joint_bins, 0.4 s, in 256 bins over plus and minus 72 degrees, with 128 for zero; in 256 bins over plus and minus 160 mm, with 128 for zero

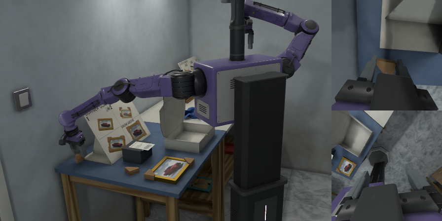R joints 152 58 71 112 8 -142 111, 354 -232 517, 0 0 -100, 0 -100 0, 94. L joints 84 35 -40 34 -139 80 38, 491 645 53, 14 -18 -97, -80 -60 0, 51. Torso joints 826. Base. Camera -1111 783 757, 89 -34 -31, -38 -92 -5

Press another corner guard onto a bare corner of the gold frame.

128 128 128 128 128 129 128 255 165 112 118 193 139 106 123 130 129 128 128 128
